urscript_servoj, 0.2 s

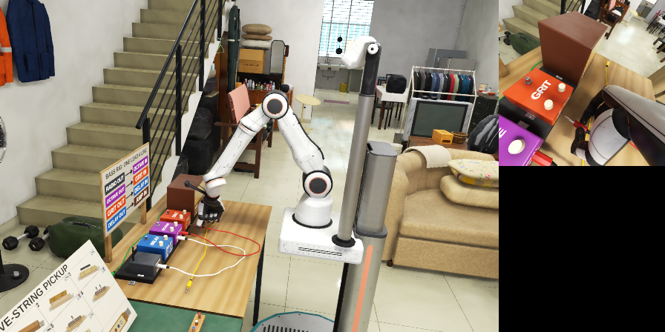R joints -3 27 125 -62 33 136, 562 -43 36, 21 26 -94, 2 -97 -26, 0, tips 27 51 154, 26 80 157, 9 64 89, -15 61 79, -31 60 72. Torso joints 570. Base. Camera 131 1516 910, 13 -94 -33, -98 -16 6
servoj([-0.0488, 0.4745, 2.1751, -1.0773, 0.5809, 2.3755])
rq_move(255)
set_thumb([0.027, 0.051, 0.154])
set_index([0.026, 0.080, 0.157])
set_middle([0.009, 0.064, 0.089])
set_ring([-0.015, 0.061, 0.079])
set_little([-0.031, 0.060, 0.072])
set_torso([0.570])
set_base([0.000, 0.000, 0.0000])

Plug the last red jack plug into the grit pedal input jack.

servoj([-0.0334, 0.4701, 2.1822, -1.0989, 0.5461, 2.3430])
set_thumb([0.028, 0.059, 0.151])
set_index([0.027, 0.073, 0.153])
set_little([-0.031, 0.059, 0.072])
